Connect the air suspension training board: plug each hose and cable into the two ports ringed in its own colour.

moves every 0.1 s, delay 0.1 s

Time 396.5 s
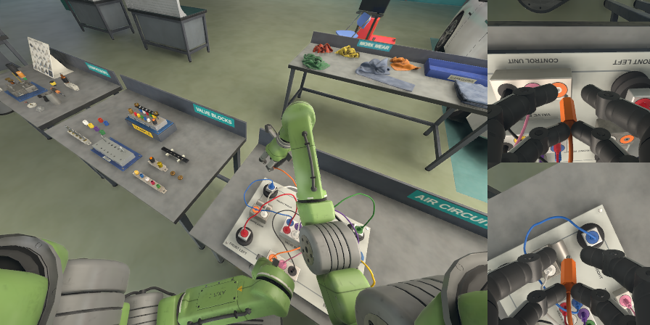C553 R524635351488598517583501556020t519482647i518518647m482509646r482490647e543605270 L519678272510595530418491556019t518518647i518483646m482494643r482510646e439634239

R484506494494499496500 L516534519508519495500
R492503496497499498500 L511529512505512496500
L506521505503506497500
R500499499500500500500 L502510500
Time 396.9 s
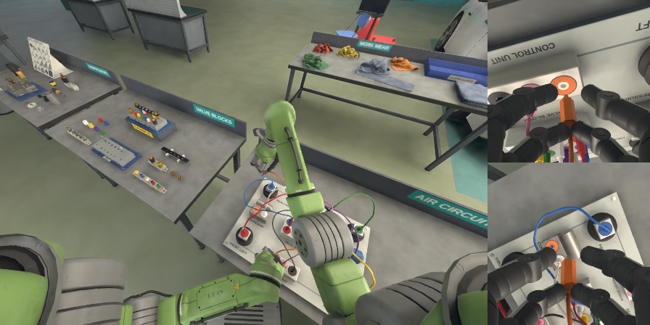C552 R518638350493599508582501558020t519482647i518518647m482509646r482490647e539602274 L524691279522591535432489572019t518518647i518483646m482494643r482510646e437640238

L501503499
hold
hold
hold
L500502499
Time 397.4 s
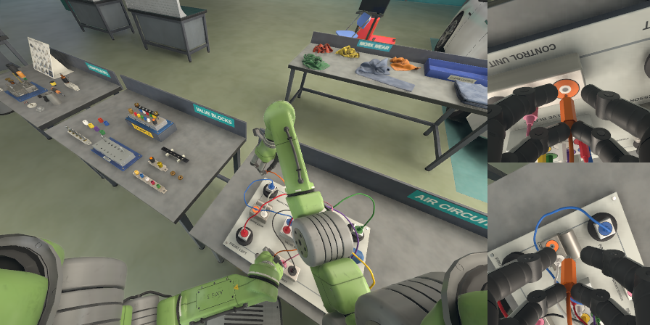C552 R518638350493599508582501557020t519482647i518518647m482509646r482490647e539601274 L525693279524590536432489573019t518518647i518483646m482494643r482510646e436640238

L499505498
L499506498
L499507499499500499500
L500506500495500496500
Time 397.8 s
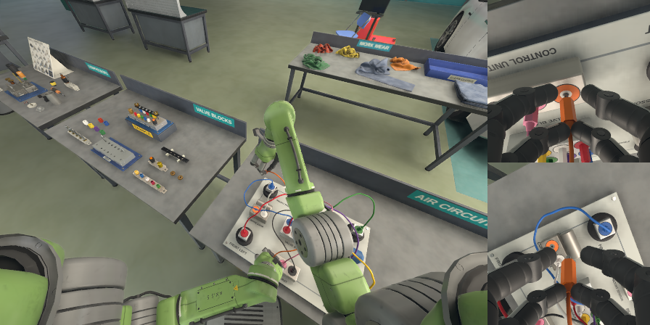C552 R518638350493599508582501557020t519482647i518518647m482509646r482490647e539601274 L525695279524590535432489573019t518518647i518483646m482494643r482510646e435640238

L500506500492500493500
L500512500494500494500m500505500
L500518500m500507500
L498520499m500509500
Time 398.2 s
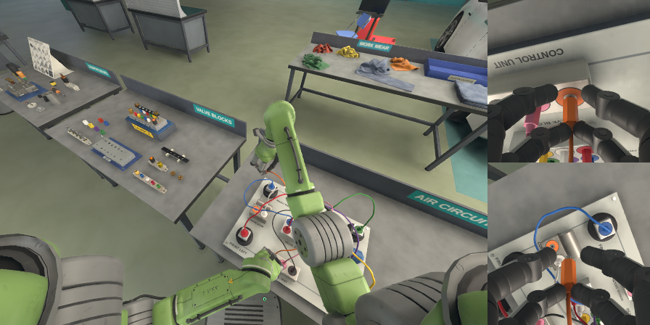C552 R518638350493599508582501557020t519482647i518518647m482509646r482490647e539602274 L525697280531591529432500573019t518518647i518483646m482495643r482512647e434640236

L498519499m500511500
L498520499m500511499
Lm500511499
hold
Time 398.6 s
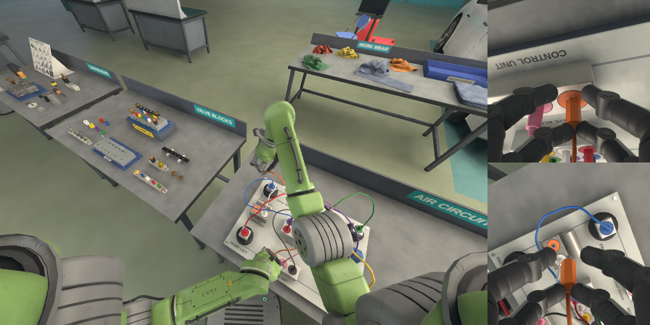C552 R519638350493599508582501557020t519482647i518518647m482509646r482490647e540602276 L526698280533589531432500573019t518518647i518483646m482498643r482515647e433641237

hold
hold
L497519502
hold
L497515502
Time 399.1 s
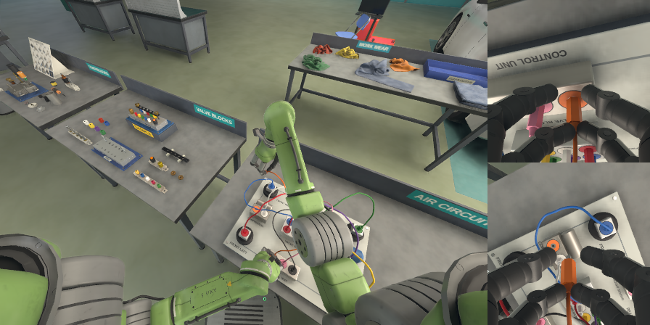C552 R519638350493599508582501557020t519482647i518518647m482509646r482490647e540602275 L526698280534589531432500573019t518518647i518483646m482499643r482515647e433641237

L497509501
L497504501
L497499501m500498499
L498498501m500496497
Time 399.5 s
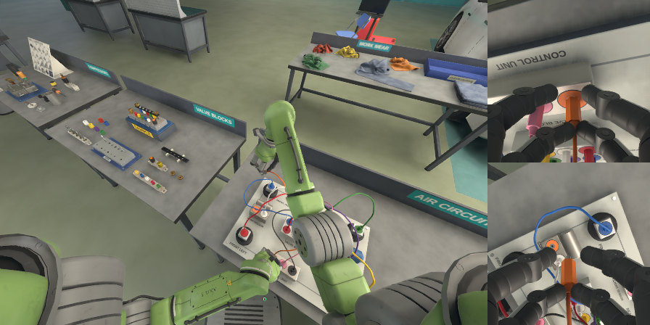C552 R518638350493599508582501557020t519482647i518518647m482509646r482490647e539601274 L525697279532590529432500573019t518518647i518483646m482499645r482514648e432640236

Lm500493498
R500499498 L500499499m500498496
Lm500506495
Lm500514495
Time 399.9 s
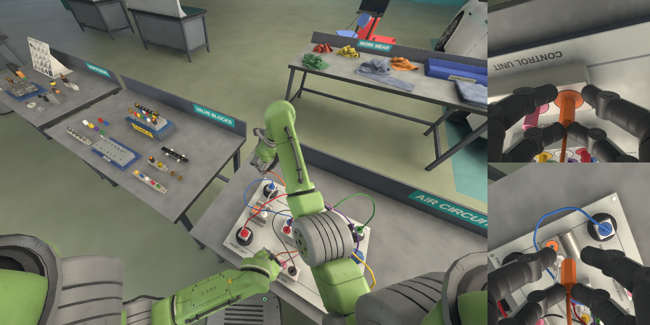C553 R519638350493599508582501557020t519482647i518518647m482509646r482490647e539601274 L524697279531591528432500573019t518518647i518483646m482490643r482506645e433640235

Lm500509499
Lm500508501
Lm500511500
Lm500512500
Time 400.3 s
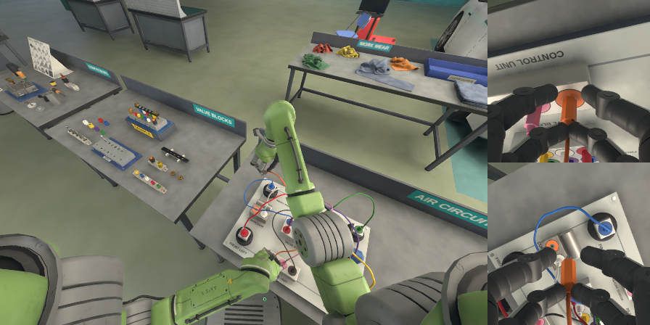C552 R518638350493599508582501557020t519482647i518518647m482509646r482490647e539601274 L525696279531591528432500573019t518518647i518483646m482494644r482506645e433640236

Lm500514497
Lm500515494
Lm500514491
hold
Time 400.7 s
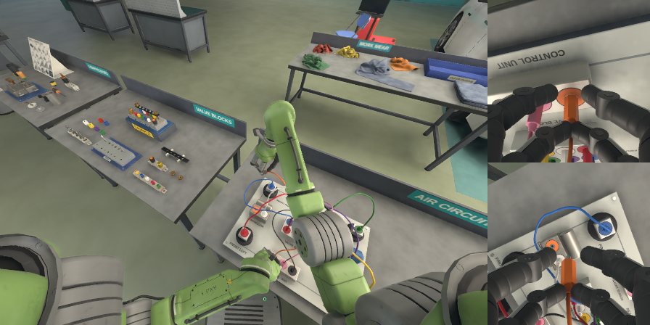C552 R519638350493599508582501557020t519482647i518518647m482509646r482490647e539601274 L525696279531591528432501573019t518518647i518483646m482498646r482508646e433640236

Lm500499497
Lm500500497
R499502499499499499500 Lm500484502r500511502
R495509499496497497500 Lm500483502r500514502
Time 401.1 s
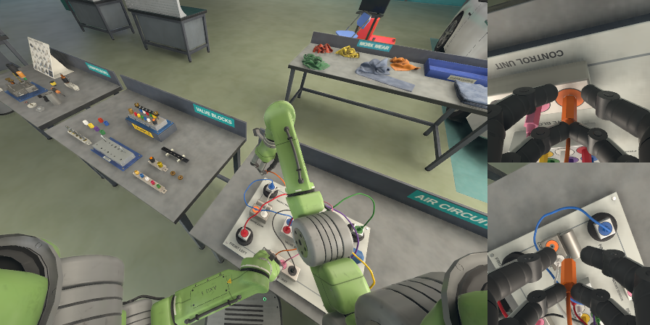C552 R519638350493599508582501558020t519482647i518518647m482509646r482490647e539601274 L525696279531591528432500573019t518518647i518483646m482494644r482506645e433640235

R490520500493494494500 L500501499m500482503r500517503
R484534500488489489500 L498497499m500494501r500507501
R482545499486485486500 L495489497m500501500r500501500
R484551496486484485500 L492477493m500504500r500497500
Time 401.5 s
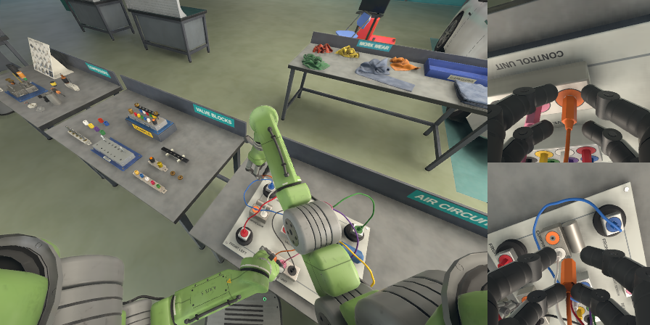C552 R514648350504600494575501567020t519482647i518518647m482509646r482490647e535601280 L524696279530591528432500573019t518518647i518483646m482479647r482521647e432640236

R489555493487485485500 L490466489501500499500
R496558489488487485500 L489459487502500498500
R501559486490489486500 L491458488502500497500
R501557483493494489500 L494460491502500498500
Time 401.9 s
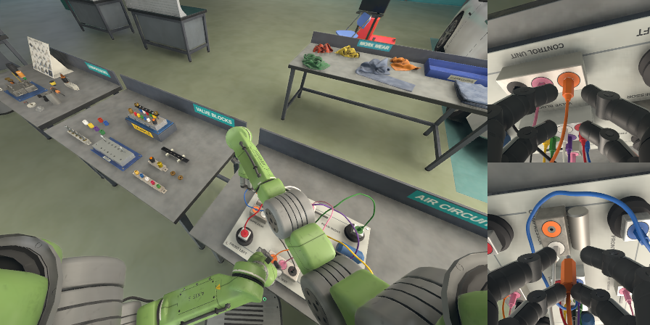C553 R511672346529593478560501580020t519482647i518518647m482509646r482490647e526605289 L520681275533590530432500573019t518518647i518483646m482482647r482518647e428637234

R499549482496498493500 L496465494502500499500
R497533483498500497500e495522495 L498474496e499495501
R495518486 L499484497e501498501
L501493498500500500500
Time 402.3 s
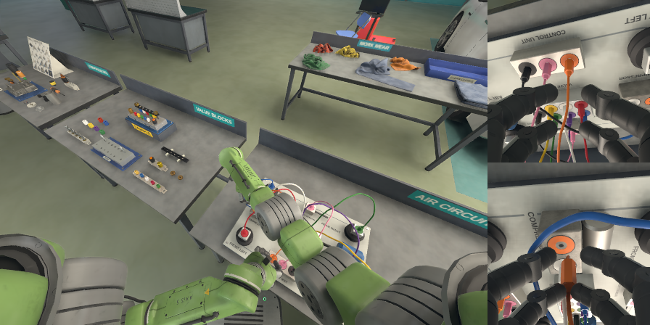C553 R510689339538588472557501582020t519482647i518518647m482509646r482490647e521613291 L518667273534588532432500573019t518518647i518483646m482482647r482518647e425633235

L501498499
R501499499501500500500
R501500499
hold
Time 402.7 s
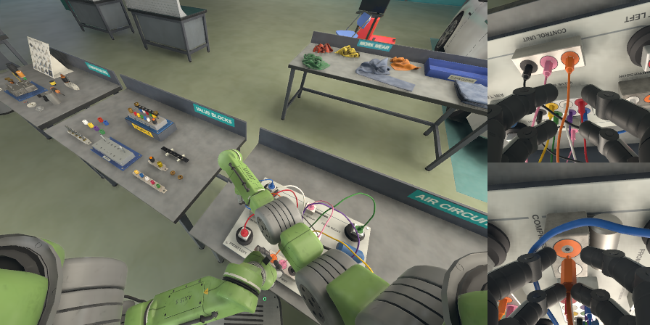C552 R510689339538589473557500582020t519482647i518518647m482509646r482490647e521615289 L518666273535588532432501573019t518518647i518483646m482482647r482518647e425632235

hold
hold
R501499499
L502500499
hold
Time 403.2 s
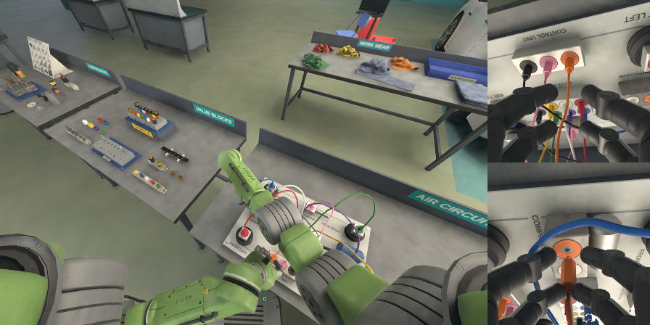C552 R510689339538589473557500582020t519482647i518518647m482509646r482490647e521615289 L518666273535588532432501573019t518518647i518483646m482482647r482518647e425632235

hold
R501499499
hold
R500501499
R499504499500500501500
R499506499
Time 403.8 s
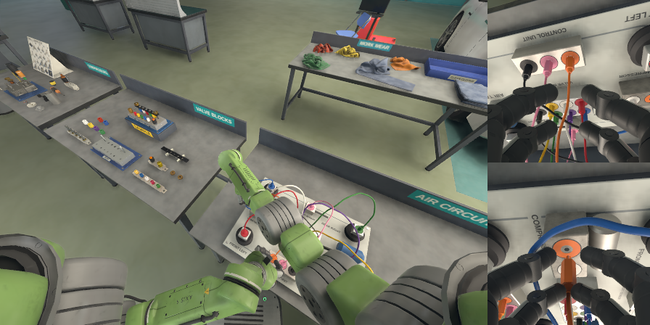C552 R510690339538589473557500582020t519482647i518518647m482509646r482490647e521615289 L518666273534588532432501573019t518518647i518483646m482482647r482518647e425633235

R500506499
R501506498
R501505498501500500500
R502509497
